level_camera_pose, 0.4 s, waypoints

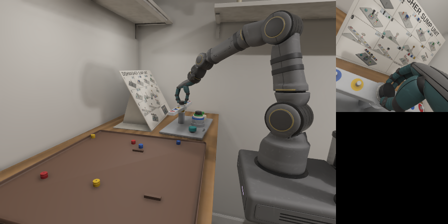R 74 157 899, 0 100 -1, -71 1 70, 25, tips 12 21 104, 20 59 105, 5 59 105. Base. Camera 283, 1 23 97, 100 -3 0
R519539475500600499429501570025t500500500i500500500m500500500 B500500500

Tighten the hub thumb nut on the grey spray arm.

R518539475500600500492500600010t502514496i499493498m500493498
